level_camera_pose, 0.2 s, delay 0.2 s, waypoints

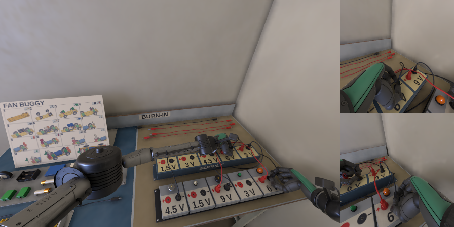R 408 510 245, -53 75 39, 57 -2 82, 1, tips 21 35 107, 18 57 108, 7 46 63, -10 43 55, -22 42 50. L 292 484 366, 67 73 -13, -27 7 -96, 2, tips 18 -34 107, 18 -56 109, 7 -46 62, -10 -44 56, -22 -42 51. Base. Head 0 31. Camera 541, 0 59 81, 100 0 0
R602627311447575539557498582001t500500500i500500500m500500500r500500500l500500500 L573621341567573487473507404002t500500500i500500500m500500500r500500500l500500500 B500500500 E500500

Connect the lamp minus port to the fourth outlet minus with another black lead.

R602630311448576539557497582000t500523486i505479484m500500499 L573624341567573486474506404001t503475484i506522483m500501500l500499499 B499500500
